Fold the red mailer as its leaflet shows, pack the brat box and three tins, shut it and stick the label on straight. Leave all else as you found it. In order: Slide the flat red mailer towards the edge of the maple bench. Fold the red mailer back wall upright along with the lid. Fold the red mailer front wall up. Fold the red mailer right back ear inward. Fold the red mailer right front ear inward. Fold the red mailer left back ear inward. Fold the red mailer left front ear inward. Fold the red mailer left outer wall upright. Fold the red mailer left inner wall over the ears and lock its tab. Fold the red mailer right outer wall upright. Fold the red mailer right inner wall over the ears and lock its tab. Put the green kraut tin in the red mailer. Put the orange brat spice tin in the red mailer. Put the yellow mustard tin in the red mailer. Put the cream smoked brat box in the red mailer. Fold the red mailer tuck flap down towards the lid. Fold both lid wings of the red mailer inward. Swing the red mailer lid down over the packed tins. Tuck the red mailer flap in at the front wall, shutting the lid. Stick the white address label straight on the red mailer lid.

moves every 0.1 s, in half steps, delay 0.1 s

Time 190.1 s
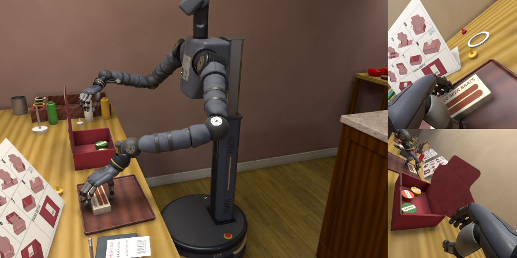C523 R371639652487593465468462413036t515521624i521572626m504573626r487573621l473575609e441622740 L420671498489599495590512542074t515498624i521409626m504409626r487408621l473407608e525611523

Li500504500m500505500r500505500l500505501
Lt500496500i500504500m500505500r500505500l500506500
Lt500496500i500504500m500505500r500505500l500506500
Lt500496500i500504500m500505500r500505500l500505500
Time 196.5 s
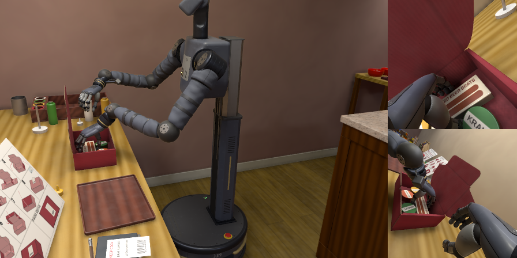C523 R371639652487593465468462413036t515521624i521572626m504573626r487573621l473575609e441622740 L381669600489599496594512533067t515494624i521412625m504413625r488411622l472411609e478633567

R500498497500502500500i500499500m500499500r500498500l500498500 L501410499499504499500t500496500i500505500m500504500r500504500l500502500
R502484485499508501500t501505499i500496499m500498499 L508420488499516499500t500489500i500513500m500512500r500512500l500510500
R506466468497514503500t501500500i500499500m500499500 L517446477500528497500t500489500i500512500m500512500r500512500
R510448448496520504500t500500501m500499500 L523474469500534497500t500489500i500512500m500512500r500512500l500506499
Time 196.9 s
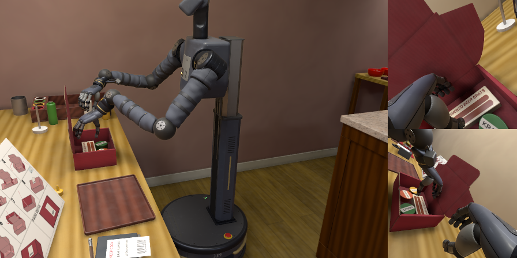C523 R371638650486592465466462414034t515523624i521571625m504572625r487572621l473574609e440622740 L382652599489599496595512528057t515490625i521418625m504418626r488416622l473416611e475628562

R513434433494526505500t500499500 L522490467500536497500t500491500i500505500m500506500r500505500l500507499
R512426426493528507500 L523498469499536496500t500497500i500504500m500504500r500505500l500503500
R512426426493530507500 L522498470499536496500t500497500l500504500
R512426428493530507500 L522498470499538499500t500497499i500503499m500502499
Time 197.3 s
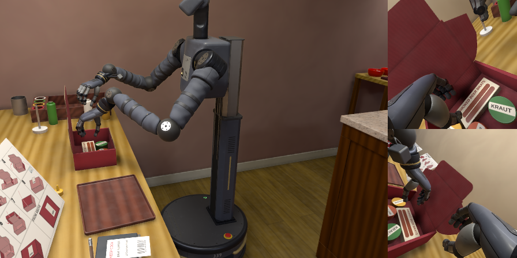C523 R373625637476590464453457423033t515523624i521571626m504571625r487571621l473574609e437624732 L387648592490600498600510502035t515479625i521429625m504429626r488427622l473426609e480625551

R513426427493530507500 L523498469499538499500t500498500i500501500m500501500
R513426424494530505500 L523498469500536497500
R512426426494530505500 L522498467499536496500
R512426426494530508500e471476398 L522498467499536496500i500499500
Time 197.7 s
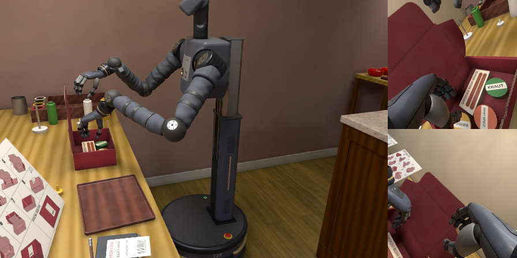C523 R375608621465587466439451438033t515523624i521571626m504571625r487571621l473573609e432627711 L392648586492600499596508474031t515477624i521431625m504430625r488429622l473427609e486621541

R509430425494528508500e457450418 L522498470500536497500
R502440421494524505500e447426434 L522498470500536497500
R490456413496520504500e458428431 L522498470499538496500
R474480411497512503500e480448427 L522498470497538497500
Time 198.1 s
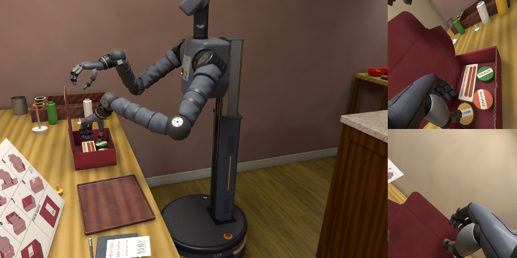C523 R376593604454584471430446454033t515523624i521571626m504571625r487571621l473573609e423617693 L397647579494600500586505449032t515477625i521430625m504430626r488429622l473427609e491615533

R464502411499506501500e497468430 L523500469499536499500
R468510430 L522498470500536497500
R476510452 L522498470499536496500
R487506477 L523498472497538497500
